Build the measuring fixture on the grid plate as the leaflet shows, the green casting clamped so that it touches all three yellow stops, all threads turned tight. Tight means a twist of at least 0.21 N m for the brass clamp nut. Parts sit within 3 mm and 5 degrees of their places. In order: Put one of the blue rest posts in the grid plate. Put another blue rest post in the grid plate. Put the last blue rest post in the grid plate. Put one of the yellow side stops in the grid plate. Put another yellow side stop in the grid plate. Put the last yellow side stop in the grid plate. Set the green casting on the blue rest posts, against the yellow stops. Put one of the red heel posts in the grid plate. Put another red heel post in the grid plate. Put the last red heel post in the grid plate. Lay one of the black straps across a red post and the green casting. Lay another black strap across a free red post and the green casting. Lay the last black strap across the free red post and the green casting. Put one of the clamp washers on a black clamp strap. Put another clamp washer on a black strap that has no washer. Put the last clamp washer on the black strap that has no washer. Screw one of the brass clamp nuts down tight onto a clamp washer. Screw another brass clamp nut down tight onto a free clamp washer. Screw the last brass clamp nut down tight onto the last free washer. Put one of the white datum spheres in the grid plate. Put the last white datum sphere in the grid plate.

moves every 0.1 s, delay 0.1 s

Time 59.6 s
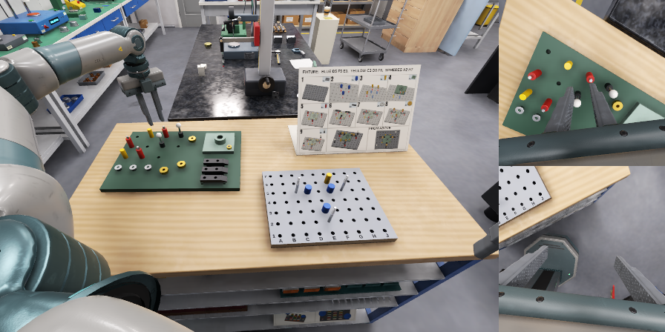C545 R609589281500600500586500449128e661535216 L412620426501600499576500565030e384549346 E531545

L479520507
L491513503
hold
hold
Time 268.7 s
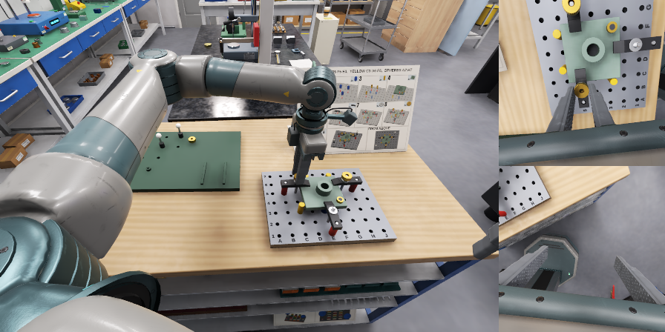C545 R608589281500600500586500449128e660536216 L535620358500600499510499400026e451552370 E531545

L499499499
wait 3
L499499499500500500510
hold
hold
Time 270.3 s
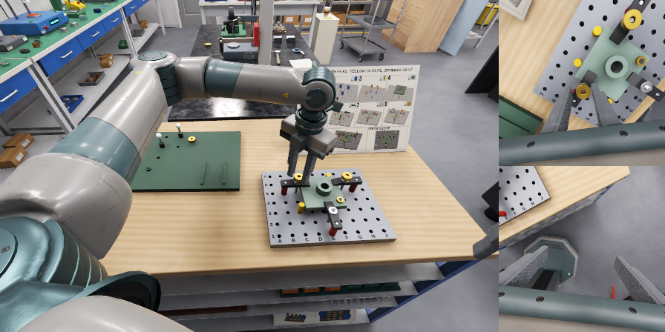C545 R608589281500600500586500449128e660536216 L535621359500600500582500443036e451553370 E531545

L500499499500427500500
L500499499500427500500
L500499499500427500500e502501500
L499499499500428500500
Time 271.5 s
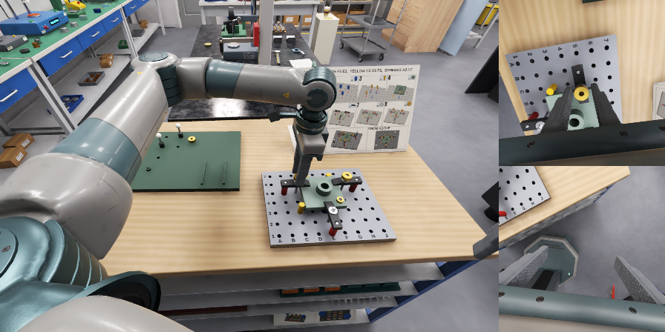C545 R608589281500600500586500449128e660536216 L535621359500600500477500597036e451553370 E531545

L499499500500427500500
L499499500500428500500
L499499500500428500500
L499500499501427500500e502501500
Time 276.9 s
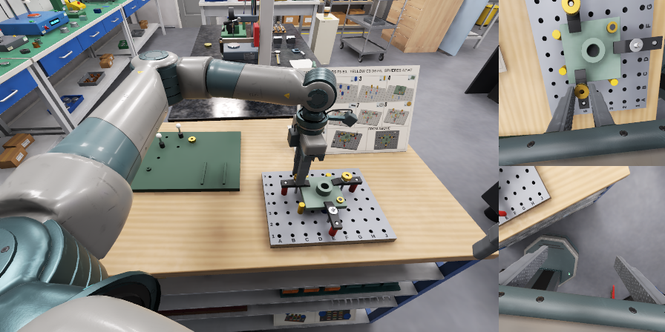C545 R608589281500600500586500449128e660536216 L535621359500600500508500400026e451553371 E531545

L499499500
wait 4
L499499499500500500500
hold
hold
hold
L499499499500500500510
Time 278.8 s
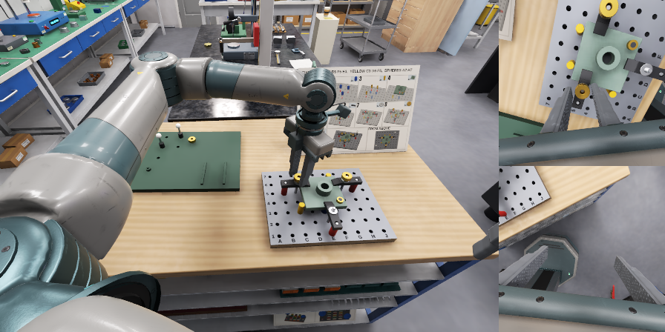C545 R608589281500600500586500449128e660536216 L535621359500600500563500422036e451554370 E531545

L499499499500427500500
L499499499500427500500
L499499499500427499500
L499499499500427499500
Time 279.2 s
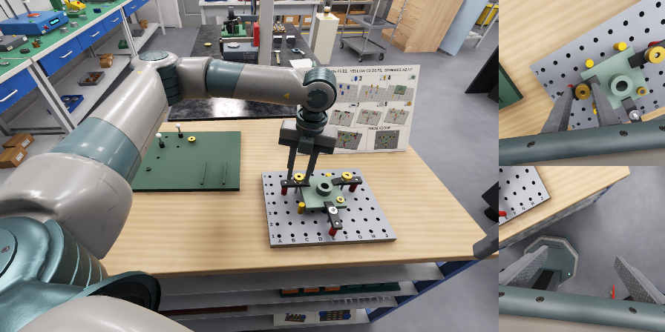C545 R608589281500600500586500449128e660536216 L535621359500600500600500491036e451553370 E531545

L499500499500427499500
L499500499500427500500e502502500
L499500499500427500500
L500499500500427500500
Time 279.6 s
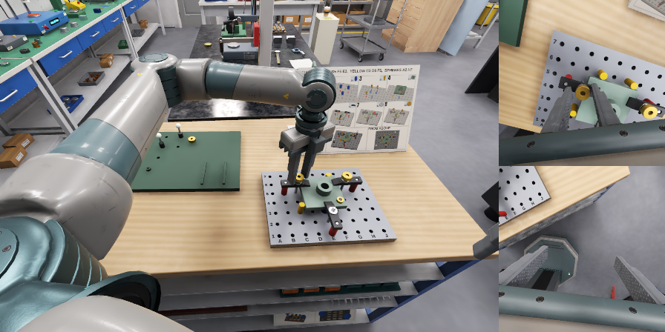C545 R608589281500600500586500449128e660536216 L535621359500600500575500566036e451554370 E531545

L499499499500427500500
L499499499500427500500e502500500
L499499499500427500500
L499499500500427499500
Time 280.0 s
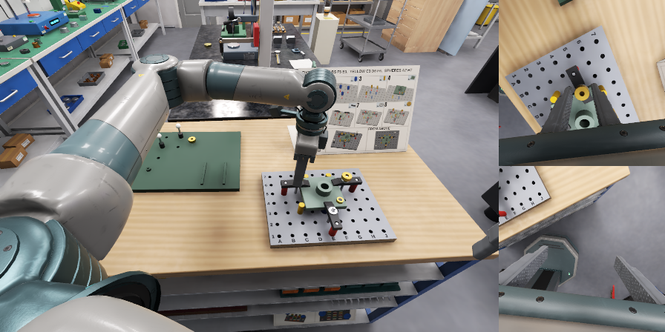C545 R608590281500600500586500449128e660536216 L535621359500600500505500600036e451554370 E531545

L499499500500427499500
L499499499500427500500
L499499499500428500500e502500500
L499499499500427500500
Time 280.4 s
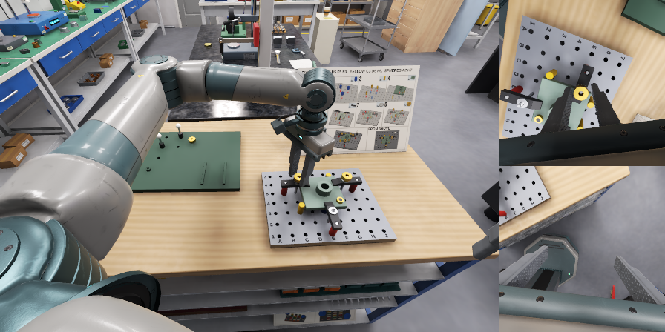C545 R608590281500600500586500449128e660536216 L535621359500600500432500573036e451555370 E531545

L499499499500427500500
L499499499500427500500
L499499500500427500500
L499499500500427500500e501501500
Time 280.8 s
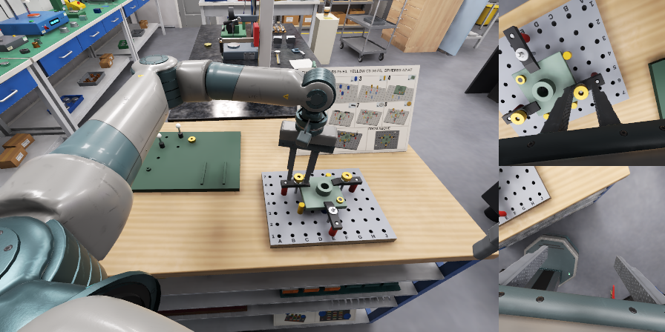C545 R608589281500600500586500449128e660536216 L535621359500600500400500502036e451555370 E531545

L499499500500427500500
L499499499500427500500
L499499499500434500500
L499499499500454500500
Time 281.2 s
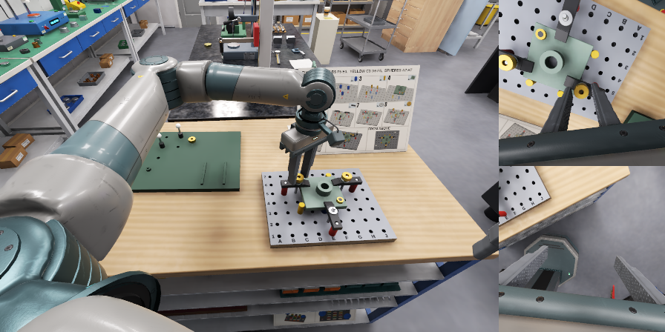C545 R608589281500600500586500449128e660536216 L535621359500600500428500430036e451556370 E531545

hold
L499500499500490500500
hold
hold
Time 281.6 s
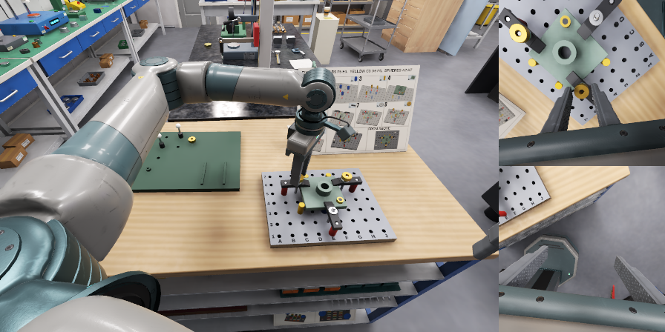C545 R608590281500600500586500449128e660536216 L535621359500600500445500416036e451556370 E531545

hold
L499499500500500500463
hold
L499499499
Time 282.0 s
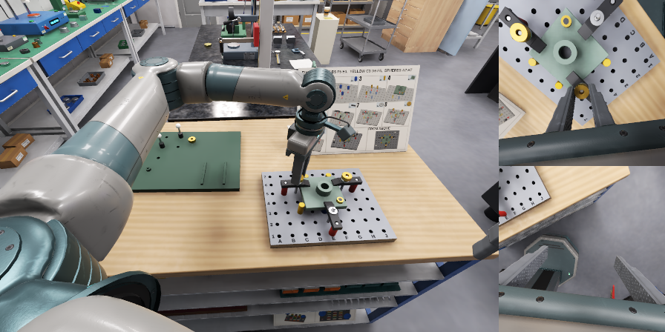C545 R608590281500600500586500449128e660536216 L535621359500600500445500416027e451556370 E531545

hold
L499499499500507500500
L499499499500527500500
L499499499500548500500e503496500
L499499499500562500500
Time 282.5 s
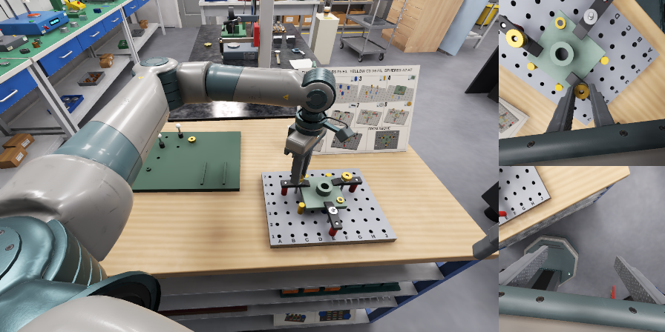C545 R608590281500600500586500449128e660536216 L535621359500600500428500431027e451556370 E531545

L499499499500569500500
L498499499500572500500
L498499499500573500500
L498499499500573500500
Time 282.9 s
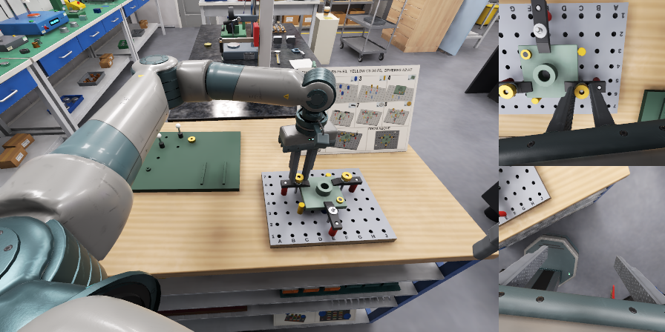C545 R608589281500600500586500449128e660536216 L536621359500600500400500501027e451555370 E531545

L498499499501573500500
L498499499501573500500e502498500
L497499499500573500500
L497499499500573500500
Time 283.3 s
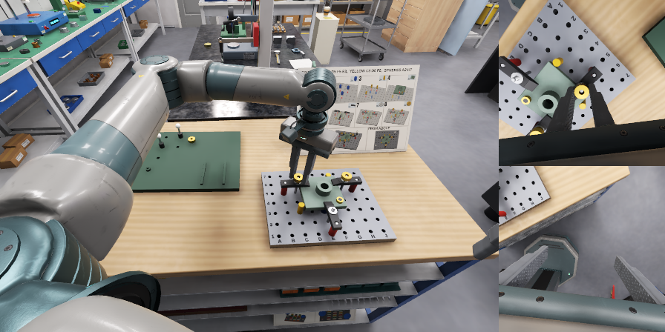C545 R608589281500600500586500449128e660536216 L536621359500600500431500572027e451555370 E531545

L497499499500573500500
L497499499500573500500
L496499500500573500500e501497500
L496499500500573500500
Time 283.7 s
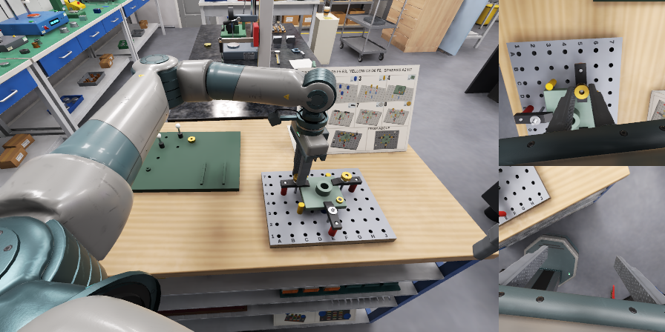C545 R608590281500600500586500449128e660536216 L536621358500600500504500600027e451555370 E531545

L496499500501573500500
L496499500501573500500
L496499501501573500500
L497499501501573500500
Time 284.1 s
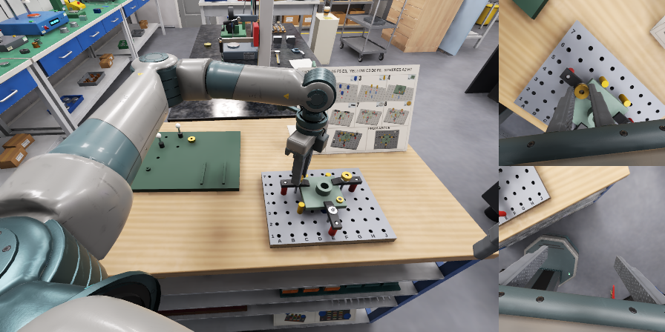C545 R608589281500600500586500449128e660536216 L536621358500600499575500566027e451554370 E531545

L497499501501572500500e501499500
L497499501501572500500
L497499501501573500500
L497499502501573500500
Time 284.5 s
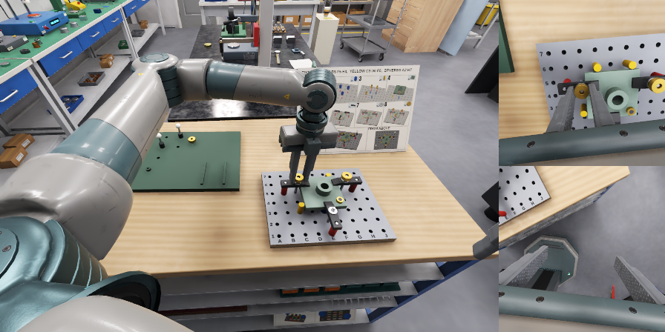C545 R608590281500600500586500449128e660536216 L536621358500600499600500493027e451554370 E531545

L498499502501573500500e501499500
L498499502501573499500
L498499501501573499500
L498499501500573499500
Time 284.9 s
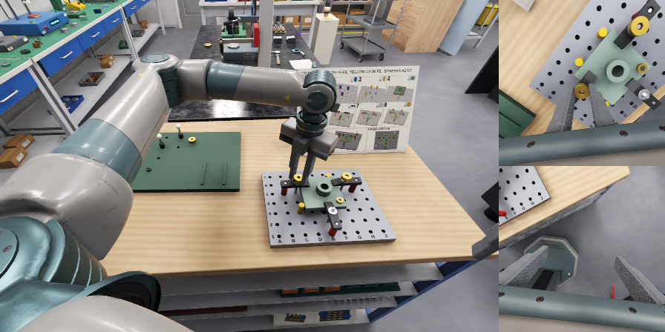C545 R608590281500600500586500449128e660536216 L535622358500600500564500423027e451554371 E531545

L499499501500566500500
L499499501500546500500
hold
L499499500500510500500
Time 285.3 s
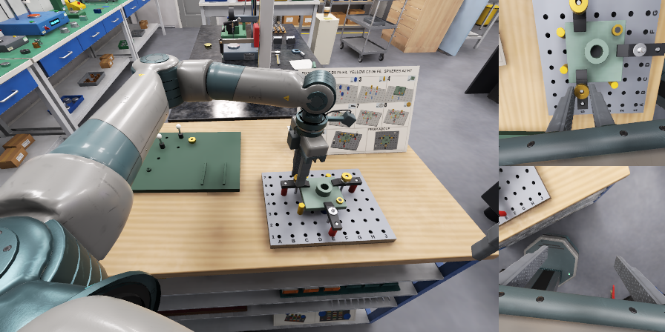C545 R608590281500600500586500449128e660536216 L535622359500600500511500401027e451554370 E531545

hold
hold
hold
L499499500500500500510
L499499500500500500509
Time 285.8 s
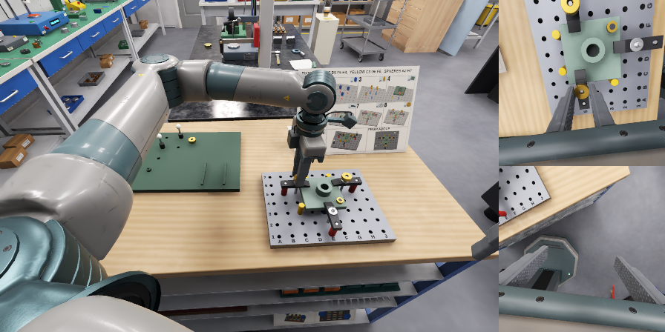C545 R608590281500600500586500449128e660536216 L535622358500600500508500400027e451554370 E531545

hold
hold
Re500501501 L499499499500493500500e501497500
L499499499500473499500
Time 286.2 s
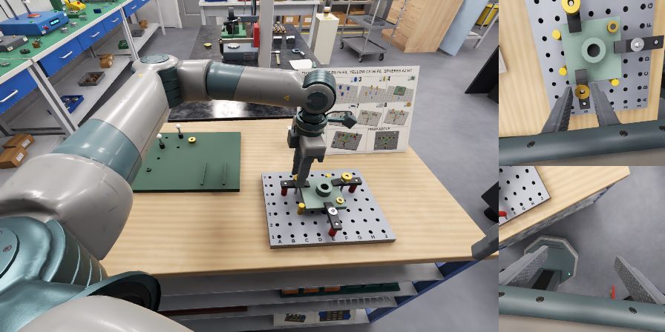C545 R608590281500600500586500449128e660536216 L535622359500600500509500400036e451554370 E531545

L499499499500452499500
L499499500500438500500
L499499500500431500500
L499500499500429500500e503499500
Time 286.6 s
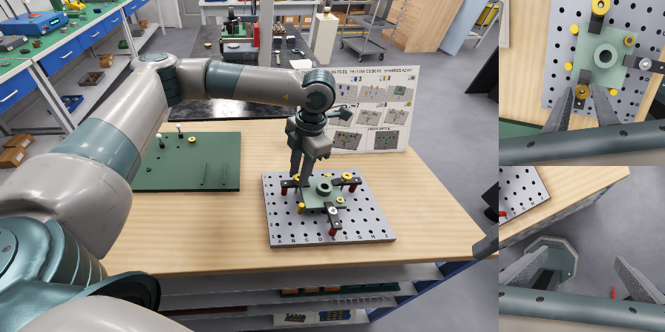C545 R608590281500600500586500449128e660536216 L535622359500600500555500417036e451554370 E531545

L499500499500428500500
L499499499500427500500
L499499499500427500500
L499499500500427500500
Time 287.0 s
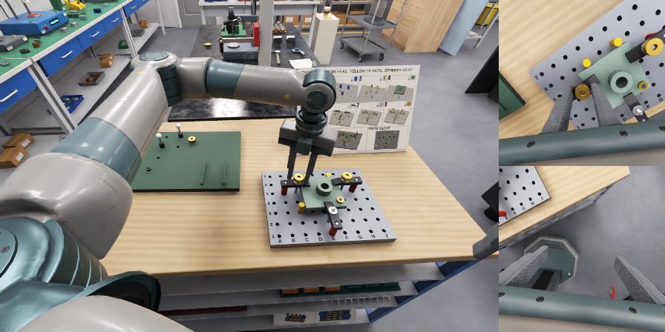C545 R608589281500600500586500449128e660536216 L535621359500600500598500481036e451553370 E531545

L499499499500427500500
L499499499500427499500
L499499499500427499500e499502500
L499499499500427500500
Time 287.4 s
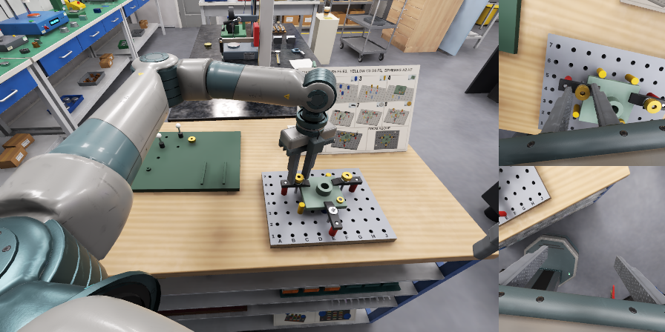C545 R608589281500600500586500449128e660536216 L535621359500600500582500558036e451554370 E531545

L499499500500427500500
L499499500500427500500
L499500499500427500500e501500500
L499500499500427500500
